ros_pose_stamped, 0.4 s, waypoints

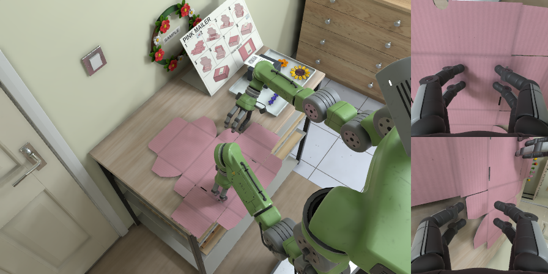R 623 -174 42, 6 70 -71, -3 71 70, 54, tips 18 -35 146, 18 35 147, -18 35 147, -18 -35 147. L 480 60 17, 5 0 -100, -1 100 0, 54, tips 18 35 147, 18 -35 146, -18 -35 146, -18 35 146. Base. Camera 71 533 1265, 41 -40 -82, -77 -63 -8
right_pose: {position: {x: 0.6227, y: -0.1739, z: 0.0420}, orientation: {x: -0.001, y: 0.925, z: 0.379, w: 0.033}}
right_gripper: {position: 0.0539}
right_thumb: {thumb_x: 0.0180, thumb_y: -0.0350, thumb_z: 0.1465}
right_index: {index_x: 0.0184, index_y: 0.0348, index_z: 0.1470}
right_middle: {middle_x: -0.0184, middle_y: 0.0352, middle_z: 0.1466}
right_ring: {ring_x: -0.0184, ring_y: -0.0351, ring_z: 0.1466}
left_pose: {position: {x: 0.4801, y: 0.0597, z: 0.0174}, orientation: {x: -0.007, y: 1.000, z: 0.000, w: 0.025}}
left_gripper: {position: 0.0541}
left_thumb: {thumb_x: 0.0184, thumb_y: 0.0349, thumb_z: 0.1466}
left_index: {index_x: 0.0184, index_y: -0.0352, index_z: 0.1460}
left_middle: {middle_x: -0.0184, middle_y: -0.0351, middle_z: 0.1463}
left_ring: {ring_x: -0.0184, ring_y: 0.0351, ring_z: 0.1463}
base: {forward: 0.0000, left: 0.0000, turn_left: 0.000}

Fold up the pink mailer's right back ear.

right_pose: {position: {x: 0.6222, y: -0.1614, z: 0.0415}, orientation: {x: -0.001, y: 0.925, z: 0.378, w: 0.033}}
right_gripper: {position: 0.0541}
right_thumb: {thumb_x: 0.0180, thumb_y: -0.0351, thumb_z: 0.1465}
right_index: {index_x: 0.0184, index_y: 0.0350, index_z: 0.1470}
right_middle: {middle_x: -0.0184, middle_y: 0.0354, middle_z: 0.1466}
right_ring: {ring_x: -0.0184, ring_y: -0.0353, ring_z: 0.1466}
left_pose: {position: {x: 0.4768, y: 0.0605, z: 0.0139}, orientation: {x: -0.007, y: 0.996, z: 0.002, w: 0.088}}
left_gripper: {position: 0.0555}
left_thumb: {thumb_x: 0.0184, thumb_y: 0.0352, thumb_z: 0.1468}
left_index: {index_x: 0.0184, index_y: -0.0355, index_z: 0.1462}
left_middle: {middle_x: -0.0184, middle_y: -0.0353, middle_z: 0.1464}
left_ring: {ring_x: -0.0184, ring_y: 0.0354, ring_z: 0.1464}
base: {forward: 0.0000, left: 0.0001, turn_left: 0.000}
